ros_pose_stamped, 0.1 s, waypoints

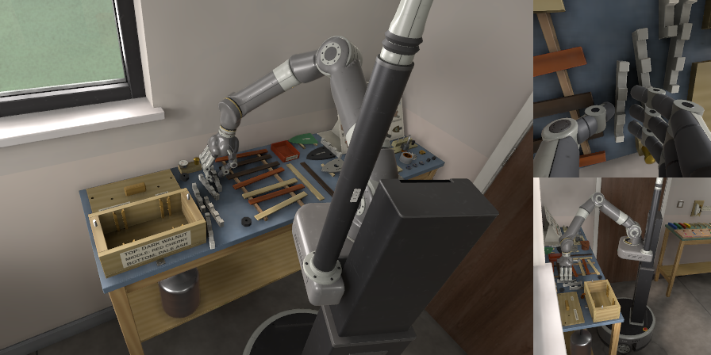R 517 389 38, -5 20 -98, -23 95 21, 21, tips 0 -23 176, 30 21 178, 0 21 178, -30 21 178. Base. Camera -501 416 866, 75 -17 -63, -13 -99 11
pose: {position: {x: 0.5171, y: 0.3887, z: 0.0384}, orientation: {x: 0.117, y: -0.988, z: -0.104, w: 0.013}}
gripper: {position: 0.0210}
thumb: {thumb_x: 0.0000, thumb_y: -0.0233, thumb_z: 0.1758}
index: {index_x: 0.0303, index_y: 0.0210, index_z: 0.1779}
middle: {middle_x: 0.0000, middle_y: 0.0210, middle_z: 0.1779}
ring: {ring_x: -0.0303, ring_y: 0.0210, ring_z: 0.1779}
base: {forward: 0.0000, left: 0.0000, turn_left: 0.000}

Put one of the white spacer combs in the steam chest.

pose: {position: {x: 0.5175, y: 0.3896, z: 0.0236}, orientation: {x: 0.117, y: -0.988, z: -0.104, w: 0.012}}
gripper: {position: 0.0204}
thumb: {thumb_x: 0.0000, thumb_y: -0.0236, thumb_z: 0.1753}
index: {index_x: 0.0303, index_y: 0.0203, index_z: 0.1778}
middle: {middle_x: 0.0000, middle_y: 0.0203, middle_z: 0.1778}
ring: {ring_x: -0.0303, ring_y: 0.0203, ring_z: 0.1778}
base: {forward: 0.0000, left: 0.0000, turn_left: 0.001}
